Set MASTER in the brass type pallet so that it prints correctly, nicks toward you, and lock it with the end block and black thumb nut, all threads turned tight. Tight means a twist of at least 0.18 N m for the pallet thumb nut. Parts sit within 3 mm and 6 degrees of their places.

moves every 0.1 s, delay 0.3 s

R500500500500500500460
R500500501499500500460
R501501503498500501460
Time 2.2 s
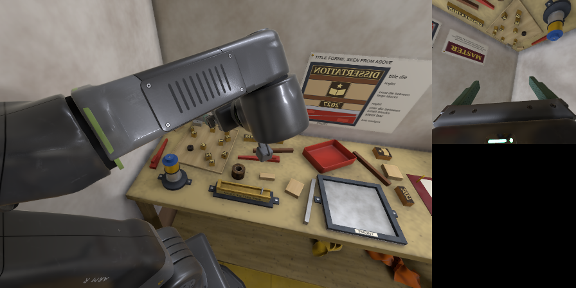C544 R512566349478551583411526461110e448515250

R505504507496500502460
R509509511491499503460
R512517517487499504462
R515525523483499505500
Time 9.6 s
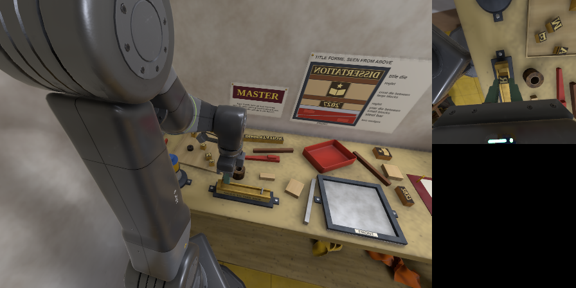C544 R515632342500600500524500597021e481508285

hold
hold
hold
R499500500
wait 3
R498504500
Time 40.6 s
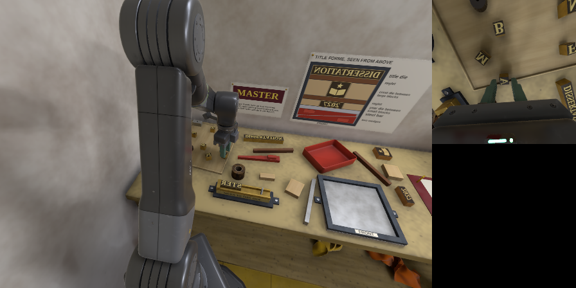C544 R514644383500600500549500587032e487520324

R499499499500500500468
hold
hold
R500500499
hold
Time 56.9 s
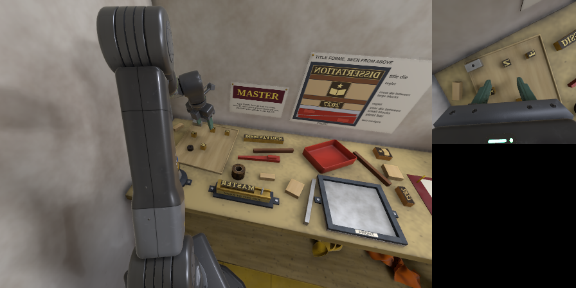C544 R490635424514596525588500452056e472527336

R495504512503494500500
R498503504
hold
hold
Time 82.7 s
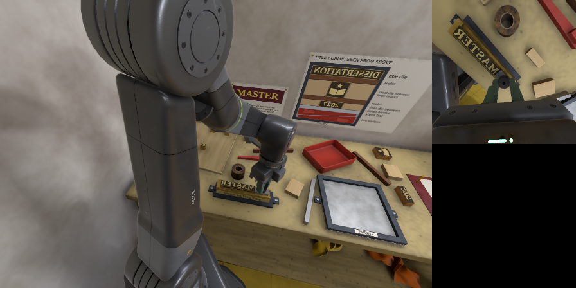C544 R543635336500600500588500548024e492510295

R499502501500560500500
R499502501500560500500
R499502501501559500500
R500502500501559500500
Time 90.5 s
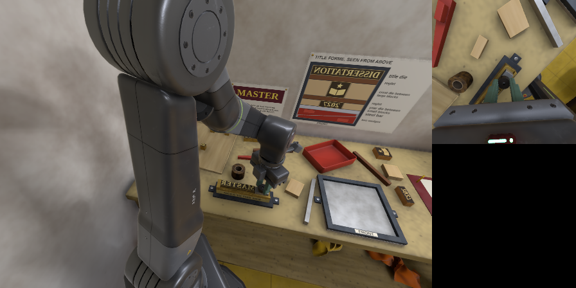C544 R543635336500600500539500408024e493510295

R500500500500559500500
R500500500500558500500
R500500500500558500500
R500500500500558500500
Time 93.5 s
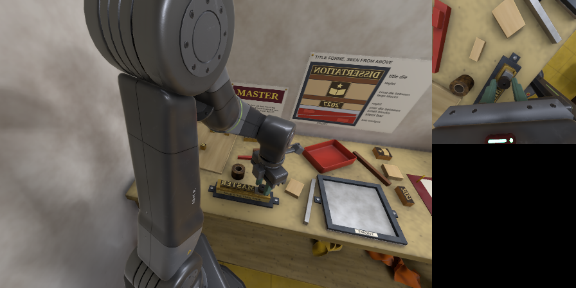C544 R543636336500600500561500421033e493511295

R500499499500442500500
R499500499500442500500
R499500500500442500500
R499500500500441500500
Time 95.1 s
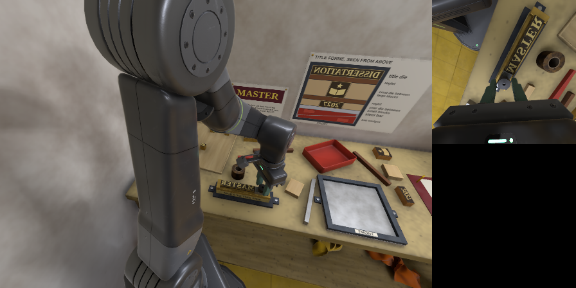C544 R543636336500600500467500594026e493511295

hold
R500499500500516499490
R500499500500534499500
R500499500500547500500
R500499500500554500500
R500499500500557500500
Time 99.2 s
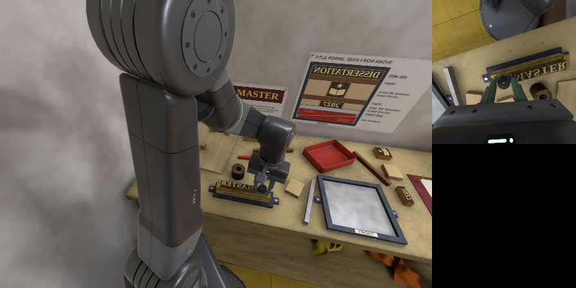C544 R543636336500600500404500527033e493511295

R499499500500442499500
R499499500500442500500
R499500499500442500500
R500500500500442500500
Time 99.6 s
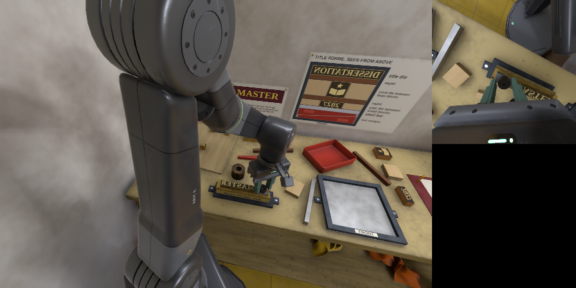C544 R543636336500600500414500448033e493511295

R499499500500441500500
R499499500500441500500
R499500499500442500500
R499500499500442500500
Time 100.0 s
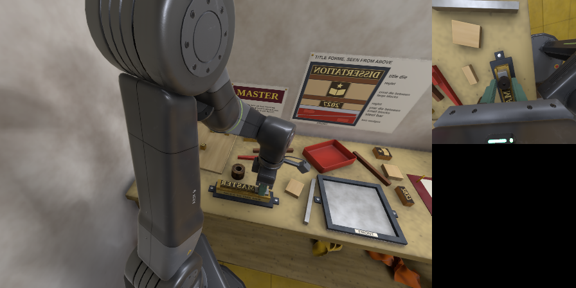C544 R543636336500600500476500403033e493511295

R499500500500442500500
R499499500500442500500
R499499500500442500500
R499499500500442500500
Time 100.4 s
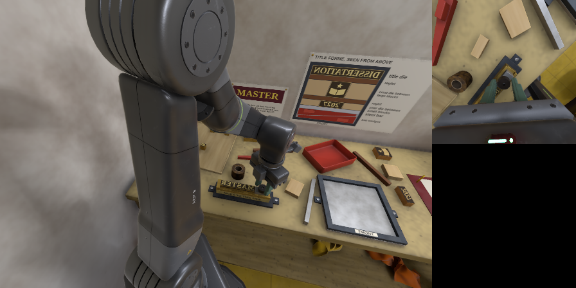C544 R543636336500600500569500428033e493511295

R500500500500442500500
R500500499500442500500
R499500499500442500500
R499499499500442499500
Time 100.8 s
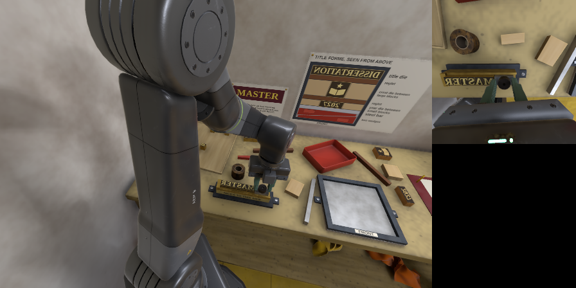C544 R543636336500600500600500508033e493511295

R499499500500441500500
R499500500500441500500
R499500500500443500500
R499499499500451500500
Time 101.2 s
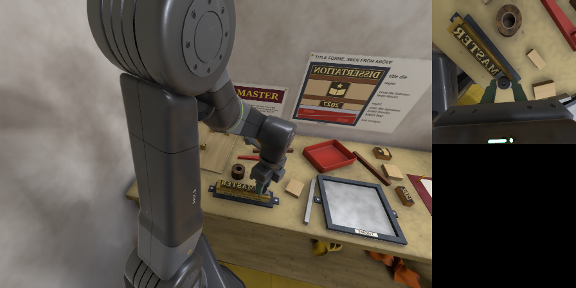C544 R543636336500600500556500583033e493511295

R499499500501461500485
R499500500501478500500
R499500499500493500500
hold
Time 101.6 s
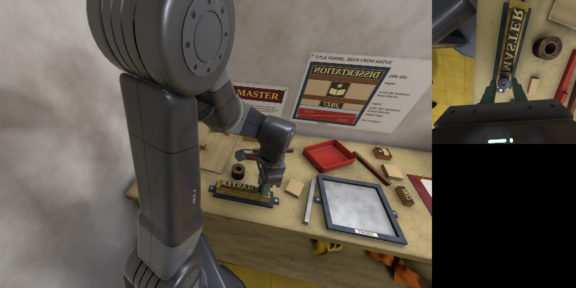C544 R543636336500600500480500598033e493511295

hold
hold
hold
hold
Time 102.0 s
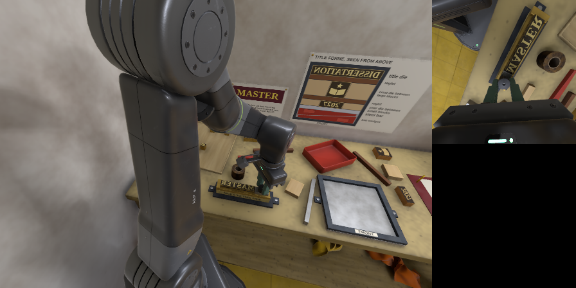C544 R543636336500600500467500594024e493511295

R499499500500516500490
R499499500500533500500
R499499500500546500500
R499499500500554500500
R499500500500558500500
R499500500500558500500
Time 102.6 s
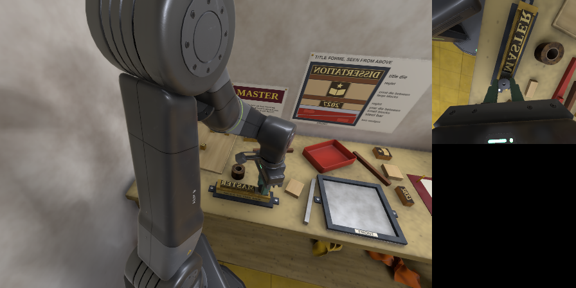C544 R543636336500600500491500600024e493511295

R499500500500558500500
R499500500500558500500
R499500500500558500500
R499499500500559500500
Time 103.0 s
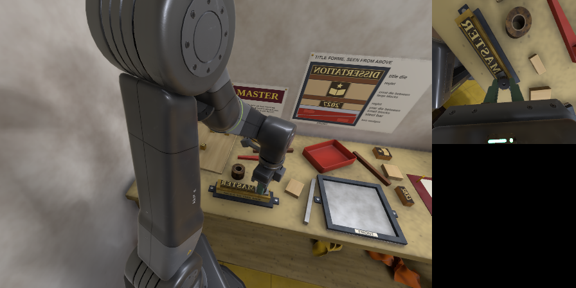C544 R543636336500600500577500563024e493511295

R499499500500559500500
R499499500500558500500
R499500500500558500500
R499500500500558500500
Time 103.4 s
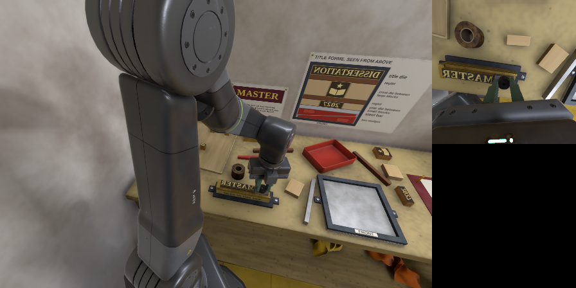C544 R543636336500600500598500479024e493511295

R499499500500558500500
R499499500500558500500
R499499500500558500500
R499499500500559500500
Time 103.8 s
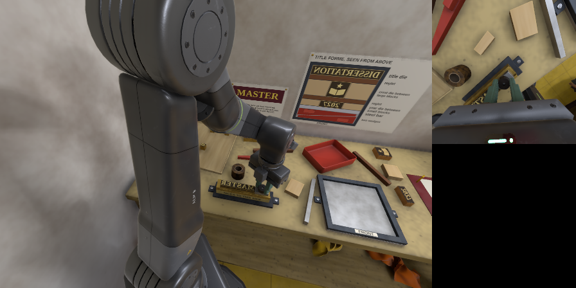C544 R543636336500600500555500416024e493511295

R499499500500559500500
R499500500500558500500
R499500500500558500500
R499500500500558500500
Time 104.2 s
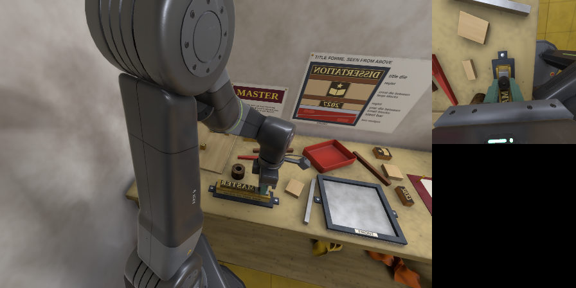C544 R543636336500600500459500409024e493511295

R499499500500558500500
R499499500500557500500
R499499500500550500500
R499499500500539500510
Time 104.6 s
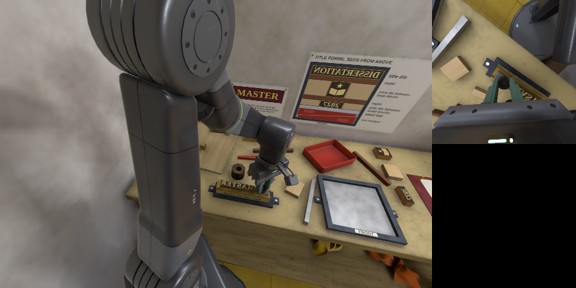C544 R543636336500600500407500464024e493511295

R499499500500522500508
hold
R499499500500501500500
hold
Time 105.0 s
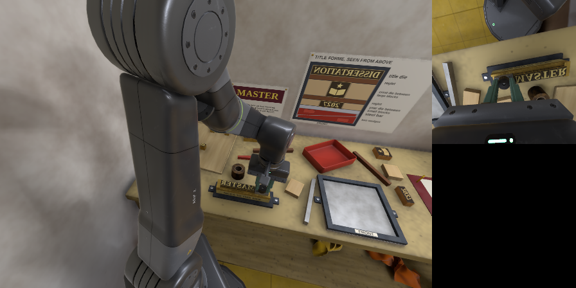C544 R543636336500600500407500537024e493511295

R499500500
hold
hold
hold
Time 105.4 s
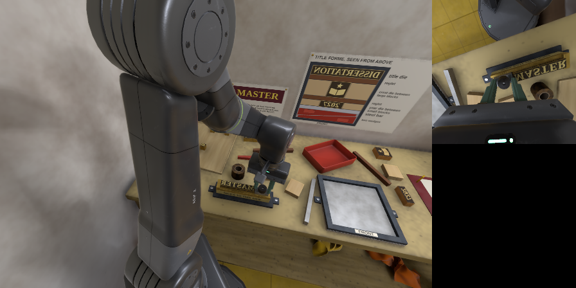C544 R543636336500600500410500543032e493511295

R499500499500484500500
R499500499500466500500
R500499500500454500500
R500499500501446500500
R499500500501443500500
R499500499500442500500
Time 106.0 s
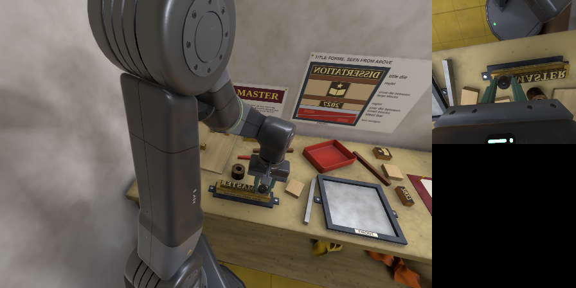C544 R543636336500600500402500519032e493511296

R499499499500442500500
R499499500500442500500
R499500500500442500500
R499500500500442500500
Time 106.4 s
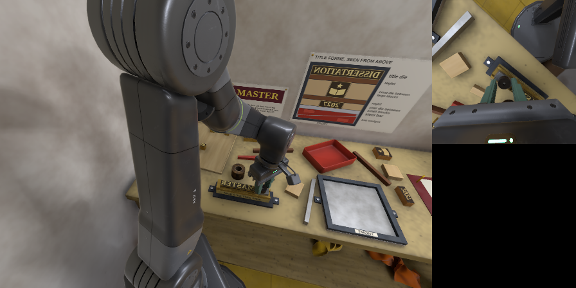C544 R543636336500600500421500439032e493511295

R499499500500441500500
R499499500500441500500
R499500499500442500500
R499500499500442500500
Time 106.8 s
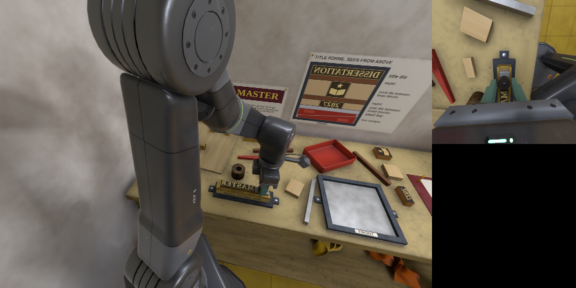C544 R543636336500600500498500400032e493511295

R500500500500442500500
R500499500500442500500
R499499500500442500500
R499499499501442500500
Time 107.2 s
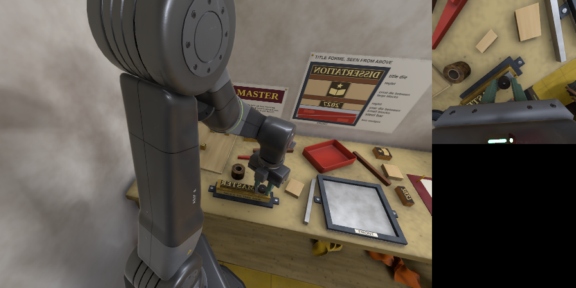C544 R543636336500600500584500445032e493511296

R499500499500442500500
R499500500500442500500
R499500500500441500500
R499499499500442500500
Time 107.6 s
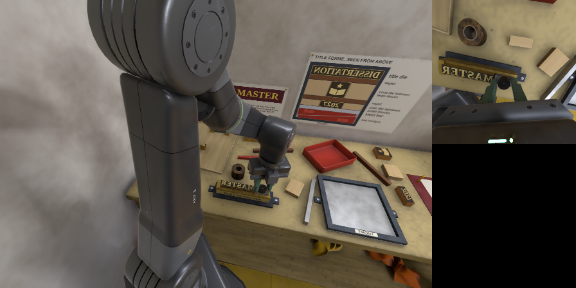C544 R543636336499600500595500530032e493511295

R499499499500442500500
R499500500501443500500
R499500500501450500500
R499499500500461499486
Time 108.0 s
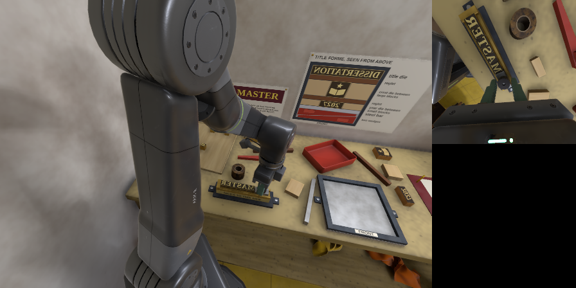C544 R543636336499600499546501589032e493511295

R500499500500478499500
R499500500500493500500
hold
hold
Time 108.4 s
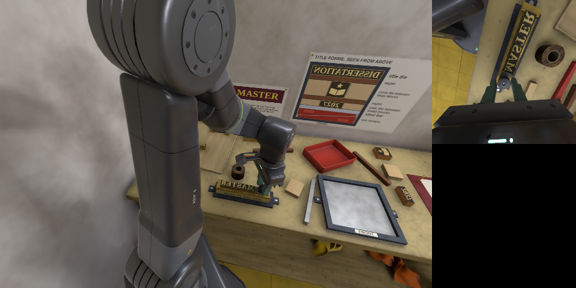C544 R543636336500600500473500596032e493511295

hold
hold
hold
R499499500500516500490
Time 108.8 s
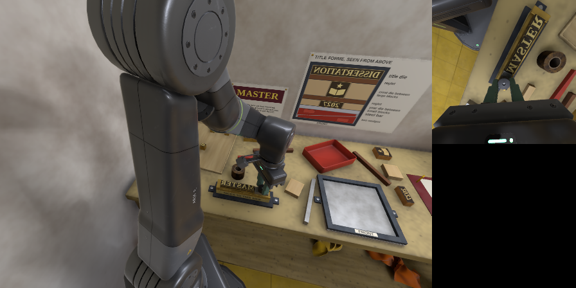C544 R543636336500600500467500594024e493511296

R499499500500533500500
R499499500500546500500
R499499500500554500500
R499499500500557500500
R499499500500558500500
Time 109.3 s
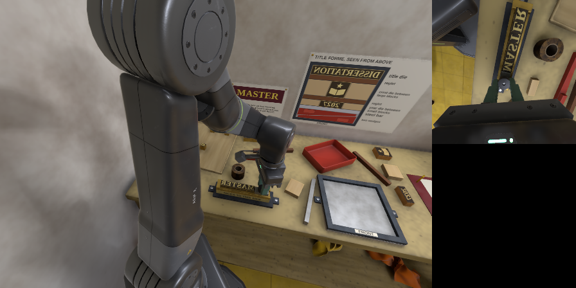C544 R543636336500600500511500599024e493511296

R499499500500558500500
R499499500500558500500
R499499500500559500500
R499499500500559500500
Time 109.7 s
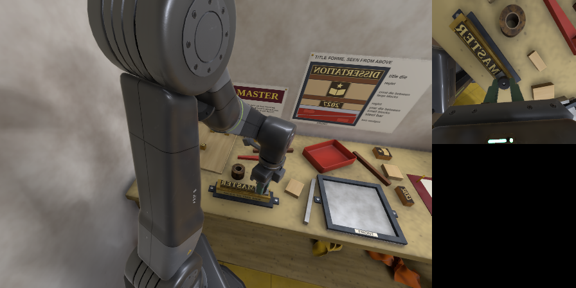C544 R543636336500600500583500555024e493511295

R499499500500558500500
R499499500500558500500
R499499500500558500500
R499499500500558500500
